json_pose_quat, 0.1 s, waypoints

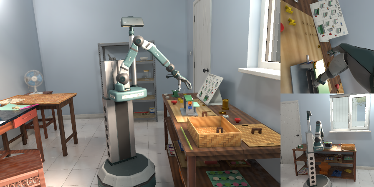R 300 490 198, 33 -1 -94, 4 100 0, 96, tips 16 -12 123, 24 106 124, 6 105 125. Base. Camera 1685 -710 543, -86 47 -20, 48 87 -5
{"arm": {"position": [0.300, 0.490, 0.198], "rotation": [0.166, 0.018, 0.986, -0.004], "gripper": 0.096, "thumb": [0.016, -0.012, 0.123], "index": [0.024, 0.106, 0.124], "middle": [0.006, 0.105, 0.125]}, "base": [0.000, 0.000, 0.000]}

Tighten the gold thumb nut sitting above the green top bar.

{"arm": {"position": [0.300, 0.489, 0.193], "gripper": 0.077, "thumb": [0.015, 0.004, 0.124], "index": [0.024, 0.094, 0.125], "middle": [0.006, 0.092, 0.125]}}
